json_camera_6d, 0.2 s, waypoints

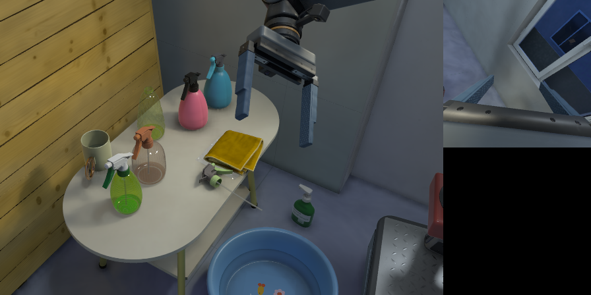R 90 -36 802, -11 90 -41, -82 -32 -48, 128. Camera 1337, 5 -73 -68
{"arm": {"position": [0.090, -0.036, 0.802], "rotation": [0.564, -0.281, -0.777, -0.818, -0.321, -0.478], "gripper": 0.128}}

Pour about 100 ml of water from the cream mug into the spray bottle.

{"arm": {"position": [0.057, -0.044, 0.831], "rotation": [0.748, -0.114, -0.654, -0.655, -0.288, -0.699], "gripper": 0.128}}
